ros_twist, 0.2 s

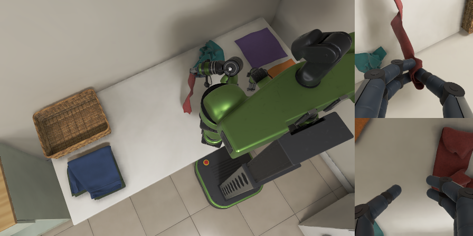R 394 -246 101, 0 0 -100, -86 51 0, 39, tips 0 -28 145, 12 27 147, -12 27 147. L 427 138 458, 46 23 -86, 30 87 39, 0, tips 0 5 144, 12 -6 146, -12 -5 147. Base. Camera -159 455 1560, 34 -12 -93, -40 -92 -3

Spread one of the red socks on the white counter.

right_twist: {linear: {x: 0.000, y: 0.000, z: 0.000}, angular: {x: 0.00, y: 0.00, z: 0.00}}
right_gripper: {position: 0.039}
right_thumb: {thumb_x: 0.000, thumb_y: 0.000, thumb_z: 0.000}
right_index: {index_x: 0.000, index_y: 0.000, index_z: 0.000}
right_middle: {middle_x: 0.000, middle_y: 0.000, middle_z: 0.000}
left_twist: {linear: {x: 0.014, y: -0.120, z: -0.007}, angular: {x: -0.22, y: -0.10, z: -0.21}}
left_gripper: {position: 0.000}
left_thumb: {thumb_x: 0.000, thumb_y: 0.000, thumb_z: 0.000}
left_index: {index_x: 0.000, index_y: 0.000, index_z: 0.000}
left_middle: {middle_x: 0.000, middle_y: 0.000, middle_z: 0.000}
cmd_vel: {linear: {x: 0.000, y: 0.000}, angular: {z: 0.00}}
